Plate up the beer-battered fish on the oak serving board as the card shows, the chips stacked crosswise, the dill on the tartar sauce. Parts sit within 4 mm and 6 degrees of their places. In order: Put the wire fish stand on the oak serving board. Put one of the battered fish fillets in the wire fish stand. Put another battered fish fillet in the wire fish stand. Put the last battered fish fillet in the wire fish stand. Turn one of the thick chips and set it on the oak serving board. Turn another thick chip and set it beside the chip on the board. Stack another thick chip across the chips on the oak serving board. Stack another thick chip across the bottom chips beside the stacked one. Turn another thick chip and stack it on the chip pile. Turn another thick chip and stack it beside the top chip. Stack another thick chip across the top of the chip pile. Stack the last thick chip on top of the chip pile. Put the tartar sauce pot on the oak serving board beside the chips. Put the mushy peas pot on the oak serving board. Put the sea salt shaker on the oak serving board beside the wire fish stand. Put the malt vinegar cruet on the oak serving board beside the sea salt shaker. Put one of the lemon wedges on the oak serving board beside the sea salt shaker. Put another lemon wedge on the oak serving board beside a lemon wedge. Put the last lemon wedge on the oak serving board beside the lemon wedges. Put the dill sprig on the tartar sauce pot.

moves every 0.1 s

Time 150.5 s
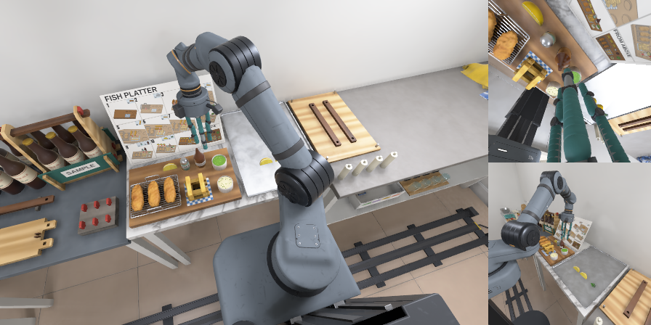C556 R466662380505598482473519594042e499567353

R560503508
R559503508
R560503509500501499500
R560504510
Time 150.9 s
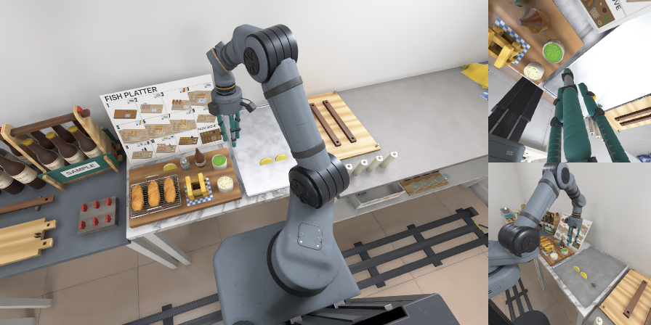C556 R496663384505598482474519595042e517562354

R559507509
R557513507
R552524504
R545534500
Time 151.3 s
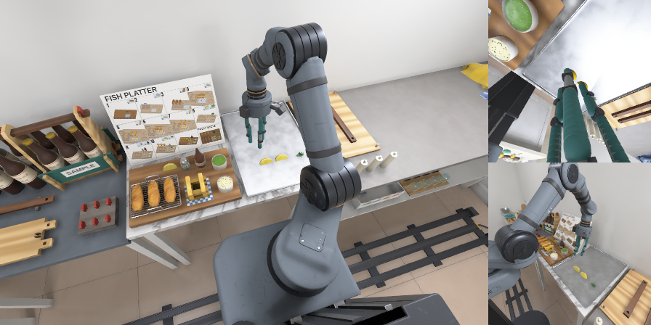C556 R520671387505598481474519595042e532562356

R530538497
R516537495
R506527495
R502516497501500500500
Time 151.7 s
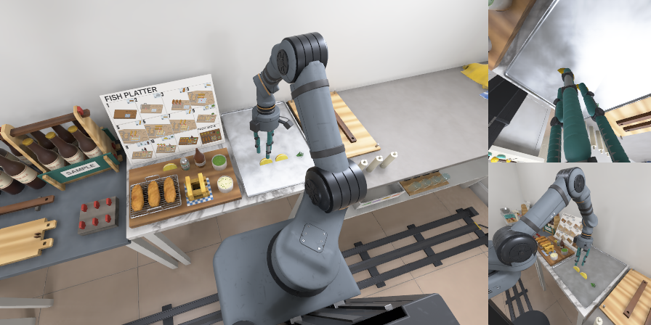C556 R527685385505598481474519595042e536568361

R501507499
hold
hold
hold
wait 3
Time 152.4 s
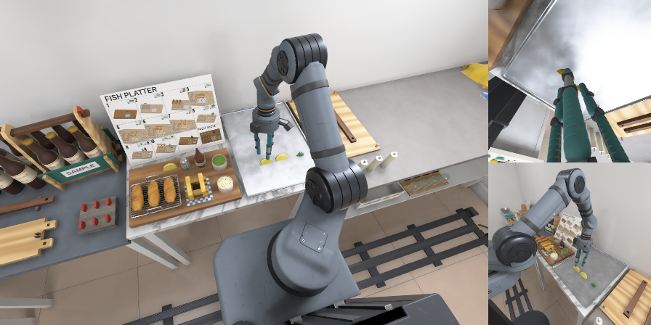C556 R527686385505598482474519595042e536569361

R502500501 B500502500
R504500502 B500504500
R506500502 B500506500
R508500502 B500508500
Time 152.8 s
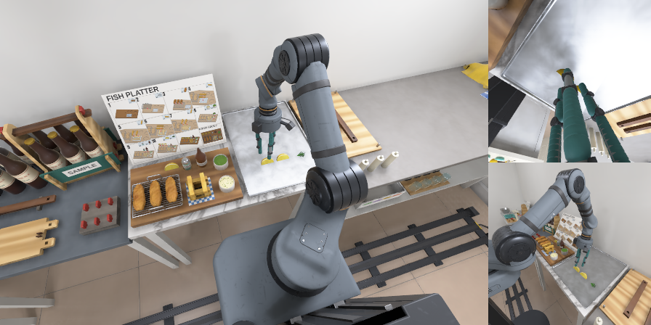C556 R529686385505598482474519595042e537569362

R510500503 B500510500
R511500503e510503498 B500512500
R512500503e510503499 B500513500
R514500504 B500514500
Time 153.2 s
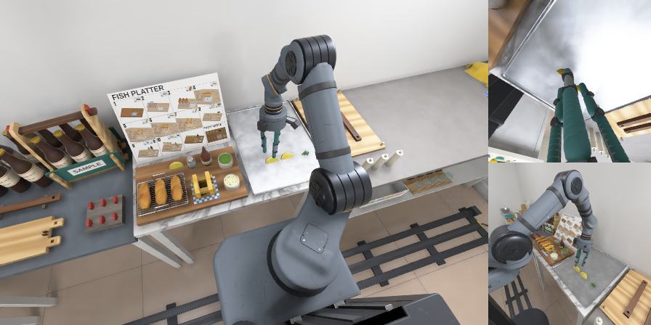C556 R534686387505598482474519595042e541570362

R514500505 B500515501
R515500504 B500516501
R515500504 B500516500
R515500504 B500515500
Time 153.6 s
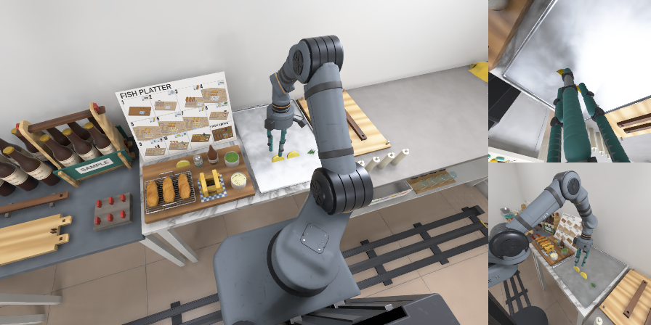C556 R540686388505598482474519595042e545570363

R514500504 B499515500
R514500505 B499514500
R513500504 B501513500
R512501503 B501512501
